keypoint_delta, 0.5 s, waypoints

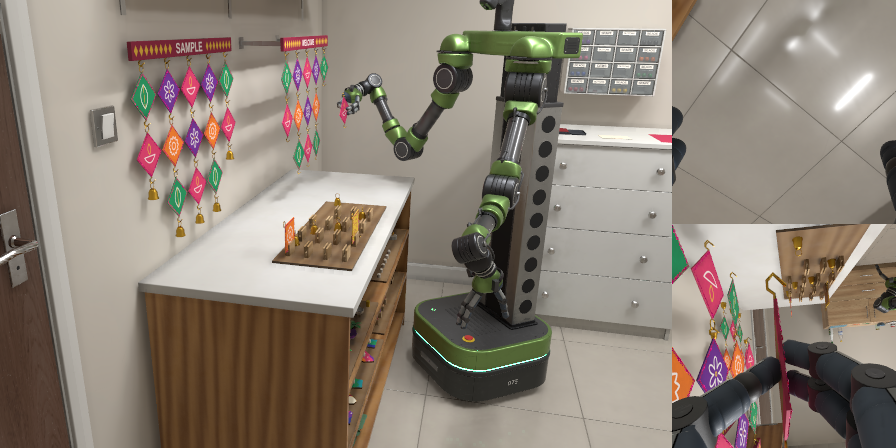R 50 343 2512, -21 42 -88, 97 0 -23, 0, tips 0 -9 144, 12 6 146, -12 5 146. L 431 789 1493, 0 100 0, 93 0 37, 126, tips 0 75 145, 12 -74 147, -12 -74 147. Base. Camera 1423, 0 32 95, 100 -1 0

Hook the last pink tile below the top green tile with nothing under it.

R459501618498468487498467487t500510495i500492497m500490495 L500500500500500500500500500 B500500500
